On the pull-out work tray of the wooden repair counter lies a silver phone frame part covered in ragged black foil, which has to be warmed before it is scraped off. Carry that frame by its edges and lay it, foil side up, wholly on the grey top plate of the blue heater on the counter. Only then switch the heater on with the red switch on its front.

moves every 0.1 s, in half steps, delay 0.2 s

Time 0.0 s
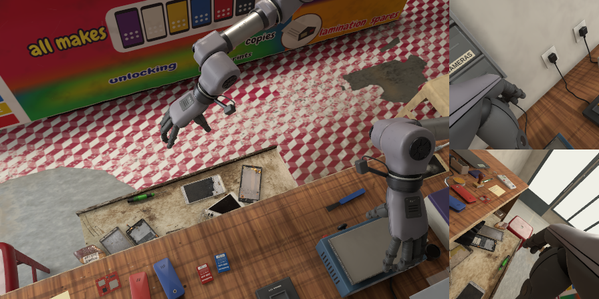C558 R481726402500600500408500461096t515488623i526605624m505606625r484606622l460602603e554653472 L588700318493599491485508599096t515512623i526395624m505394625r484394622l460398603e663663380

hold
Lm500502500
Lm500519499r501511501l500502501
Lm500544485r504542494l505524507
Lm500555462r505563467l511553495
Li500501500m500542456r504551447l512561467
Lm500519468r501523457l507539453
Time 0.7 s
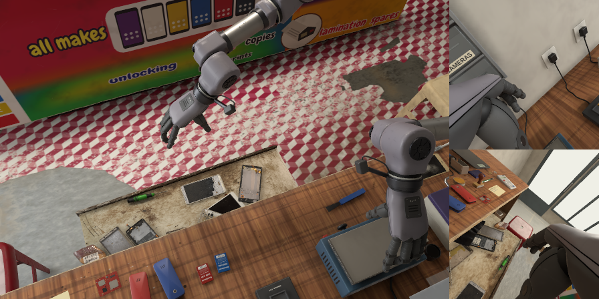C558 R481726402500600500408500461096t515488623i526605624m505606625r484606622l460602603e554653472 L588700318493599491485508599086t515512623i526395624m505427618r486422620l463412609e663663380

Lr500504478l502511465
Li500499500m500501494r500501493l499498485
Lm500500495r500500495l500499494
B500498500
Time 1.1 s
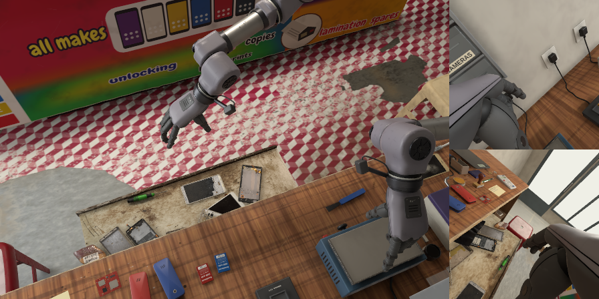C558 R481726402500600500408500461096t515488623i526605624m505606625r484606622l460602603e554653472 L588700318493599491485508599071t515512623i526396625m505457578r489460571l473463564e663663380

B502491500
Lr500500499 B504482500
B505472500
B506464500
